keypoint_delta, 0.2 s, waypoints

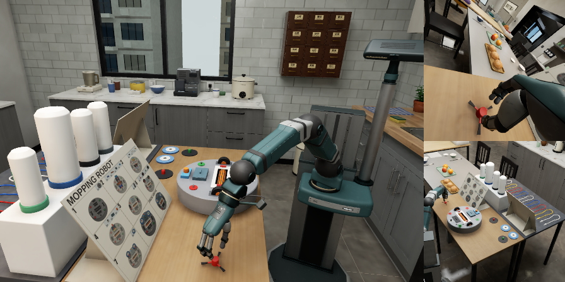R 24 579 601, 0 100 0, -75 0 -66, 36, tips 16 21 124, 24 72 125, 7 73 125. Base. Camera 1495, 1 37 93, 100 -2 0

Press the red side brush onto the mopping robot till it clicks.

R501504500504501503497501497t500501500i500499500m500500500 B500500500
